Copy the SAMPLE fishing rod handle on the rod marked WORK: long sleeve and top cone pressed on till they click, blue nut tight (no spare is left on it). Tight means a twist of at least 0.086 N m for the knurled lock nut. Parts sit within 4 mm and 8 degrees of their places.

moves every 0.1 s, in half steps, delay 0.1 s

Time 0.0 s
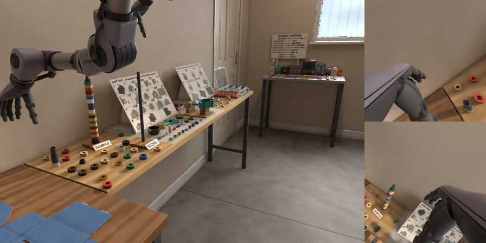C518 R449493540500600500413500549096t515488623i526605624m505606625r484606622l460602603e527389550 L364561460500600500587500451096t515512623i526395624m505394625r484394622l460398603e456505412

hold
L510494490503502497500
L524484476507506493500
L544476462513508490500
L491506511497498503500
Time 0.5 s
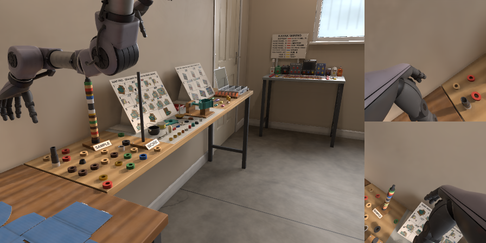C518 R449493540500600500413500549096t515488623i526605624m505606625r484606622l460602603e527389550 L366560458502600502586499450096t515512623i526395624m505394625r484394622l460398603e458506410

L489500511
hold
hold
hold
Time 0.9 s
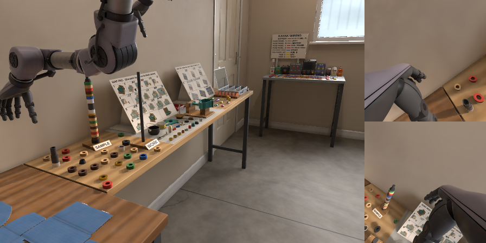C518 R449493540500600500413500549096t515488623i526605624m505606625r484606622l460602603e527389550 L364560459500600501587500451096t515512623i526395624m505394625r484394622l460398603e457505411

L489494474500498500500
L475488446500494500500
L468482422500492503500
L473476412500490503500
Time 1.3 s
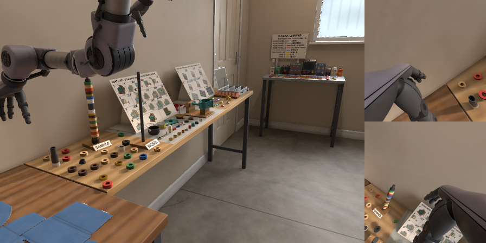C518 R449493540500600500413500549096t515488623i526605624m505606625r484606622l460602603e527389550 L360557450499600501589501454096t515512623i526395624m505394625r484394622l460398603e455507405

L481474401499490504500
L488470394499492504500
L505468397499496501500
L519464397
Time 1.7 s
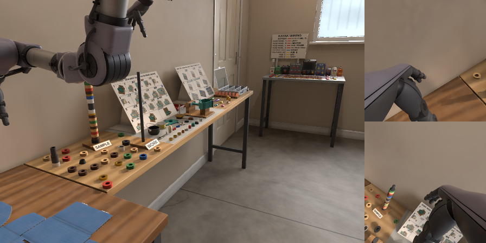C518 R449493540500600500413500549096t515488623i526605624m505606625r484606622l460602603e527389550 L358551428497600500591503459096t515512623i526395624m505394625r484394622l460398603e456512390

L538464404500502500500
L552466419499504499500
L564468437500508497500
L567474457501510496500
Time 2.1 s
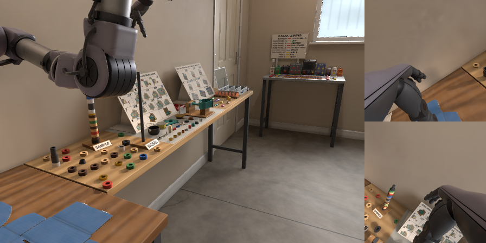C518 R449493540500600500413500549096t515488623i526605624m505606625r484606622l460602603e527389550 L368543411497600500590503456096t515512623i526395624m505394625r484394622l460398603e464514370

L567478468500510494500
L558484482501508493500
L534492492
L511498497500502497500
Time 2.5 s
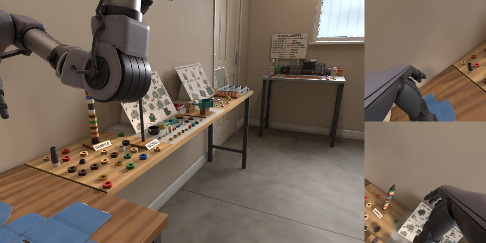C518 R449493540500600500413500549096t515488623i526605624m505606625r484606622l460602603e527389550 L380540406500600501587501451096t515512623i526395624m505394625r484394622l460398603e471514360

hold
hold
hold
B498500495
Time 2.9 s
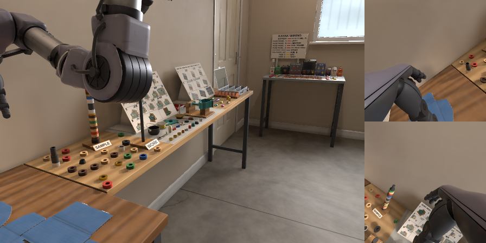C518 R449493540500600500413500549096t515488623i526605624m505606625r484606622l460602603e527389550 L380540406501600501587500451096t515512623i526395624m505394625r484394622l460398603e470514360

B495501487
B492503478
B489504470
B486505461
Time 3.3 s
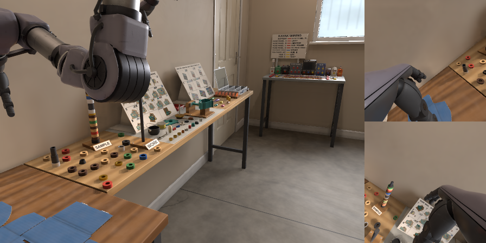C518 R459493542500600500416500555096t515488623i526605624m505606625r484606622l460602603e538389546 L381539412501600501584500445096t515512623i526395624m505394625r484394622l460398603e469514361

B483505453
B481506447
B479507441
B476509435
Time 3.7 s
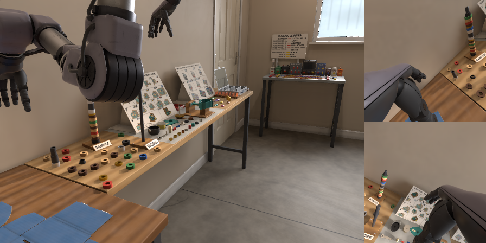C518 R485493542500600500426500568096t515488623i526605624m505606625r484606622l460602603e564389534 L388540427501600500573500432096t515512623i526395624m505394625r484394622l460398603e466514362

B474509430
B474509426
B473510424
B472511422
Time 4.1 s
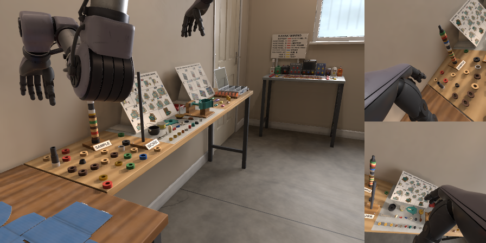C518 R522493536500600500444500583096t515488623i526605624m505606625r484606622l460602603e597389509 L400540446501600500556500417096t515512623i526395624m505394625r484394622l460398603e462514365

B472510421
B472510422
B473510424
B474510426
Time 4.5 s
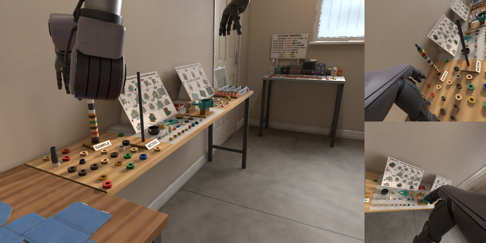C518 R558493520499600500465500594096t515488623i526605624m505606625r484606622l460602603e624389476 L418540462501600500534499406096t515512623i526395624m505394625r484394622l460398603e458514369

B475509429
L500500500 B476508434
B478507439
B480507445
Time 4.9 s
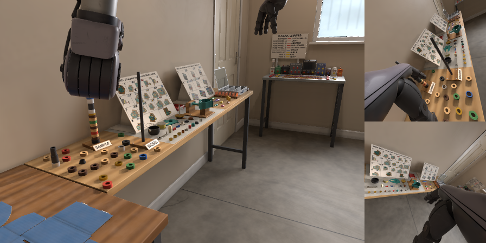C518 R585493499500600500486500599096t515488623i526605624m505606625r484606622l460602603e641389443 L436540472501600500514499401096t515512623i526395624m505394625r484394622l460398603e456514373

B483506452
B486505460
B488504468
B491503476
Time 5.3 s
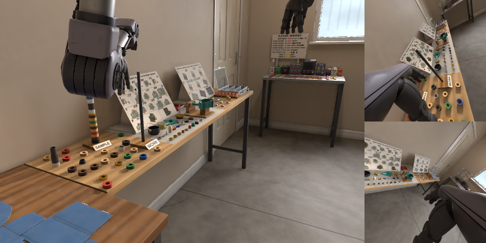C518 R599493484500600500499500600096t515488623i526605624m505606625r484606622l460602603e647389421 L448540477501600500501500400096t515512623i526395624m505394625r484394622l460398603e454514375

B495501485
B498500494
hold
hold
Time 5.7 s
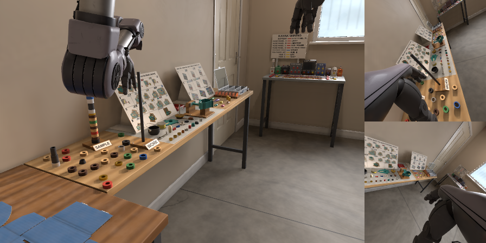C518 R602493481500600500502500600096t515488623i526605624m505606625r484606622l460602603e648389416 L451540477501600500498500400096t515512623i526395624m505394625r484394622l460398603e454514376

hold
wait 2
R500502500 L500502500
R500510500e500510500 L500510500e500510500
R500522500e500524500 L500522500e500524500
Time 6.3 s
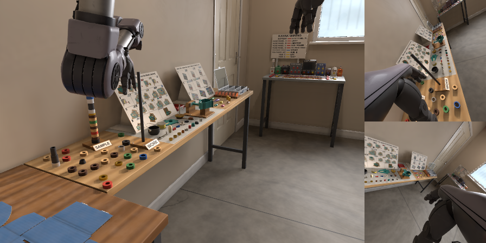C518 R602493481500600500502500600096t515488623i526605624m505606625r484606622l460602603e648390416 L451540477501600500498500400096t515512623i526395624m505394625r484394622l460398603e454514376

R500534500e499536498 L500534500e500536500
R500544500e501542502 L500544500e500542500
R500552500e498548507 L500552500e501542498
R500554500e498548507 L500554500e503542497
